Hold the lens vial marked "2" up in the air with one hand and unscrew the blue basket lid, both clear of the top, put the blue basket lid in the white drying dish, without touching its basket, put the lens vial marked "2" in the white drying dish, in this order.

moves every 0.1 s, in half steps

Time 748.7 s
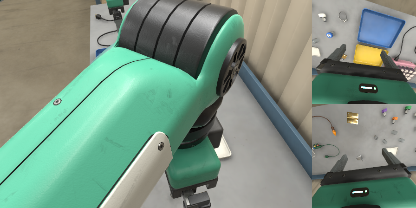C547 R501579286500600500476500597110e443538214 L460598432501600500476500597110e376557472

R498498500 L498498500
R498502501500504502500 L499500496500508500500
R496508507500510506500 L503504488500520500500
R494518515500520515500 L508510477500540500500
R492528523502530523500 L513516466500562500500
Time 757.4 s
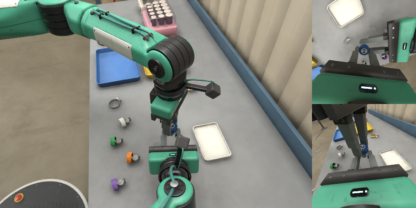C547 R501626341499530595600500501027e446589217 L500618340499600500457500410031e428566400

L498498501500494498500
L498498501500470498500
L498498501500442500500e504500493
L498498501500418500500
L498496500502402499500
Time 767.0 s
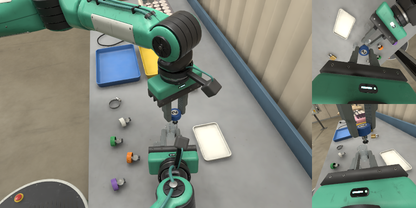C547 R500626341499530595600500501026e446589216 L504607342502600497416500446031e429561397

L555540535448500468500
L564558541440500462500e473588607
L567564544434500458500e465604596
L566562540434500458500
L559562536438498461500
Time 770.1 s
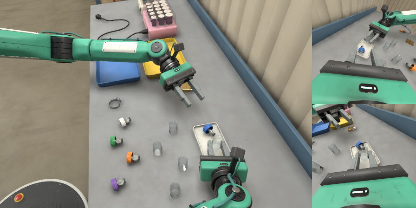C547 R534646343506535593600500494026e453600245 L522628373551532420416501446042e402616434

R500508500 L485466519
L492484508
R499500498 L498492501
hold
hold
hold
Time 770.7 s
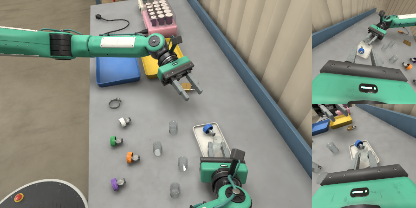C547 R534647343506535593600500494026e453600246 L521625374551531420416500446042e400614437

R496496501
hold
hold
hold
R498508500
R498516500
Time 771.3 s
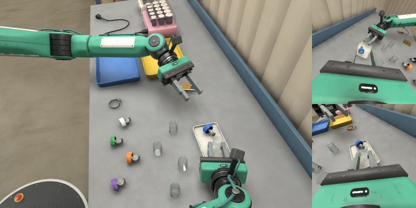C547 R534647343506535593600500494026e453601246 L521625374551531420416500446042e400615437

R496516501
R498508500500500500513
hold
hold
hold
R496496501
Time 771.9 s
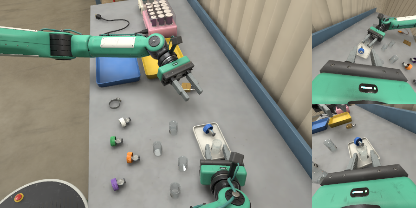C547 R534650343506535593600500494039e453602247 L521625374551531420416500446042e400615437

R495492495
R496484484
R495472470e502480476
R494460459
R494444451
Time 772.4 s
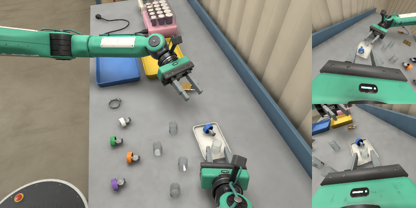C547 R533645337506535593600500493039e453598240 L521625374551531420416500447042e400614437

R495434447
R495428447
R493432453 L498498500
R495446464
R496464476
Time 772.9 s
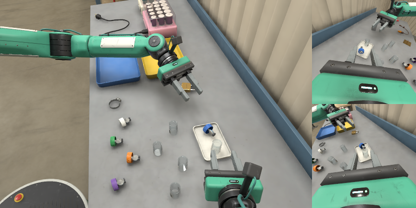C547 R533628324506535593600500493039e451589226 L521625374551531420416500446042e401614437

R496482491
hold
hold
hold
hold
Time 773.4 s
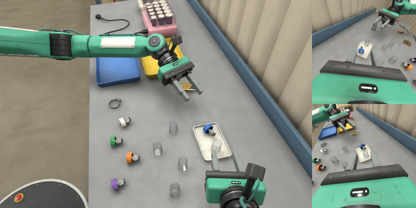C547 R533626323506535593600500494039e450588225 L521625374551531420416500447042e401614437

hold
hold
hold
R498498500
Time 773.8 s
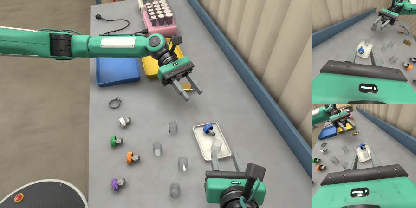C547 R533626323506535593600500494039e450588225 L521625374551531420416500447042e401614437

done
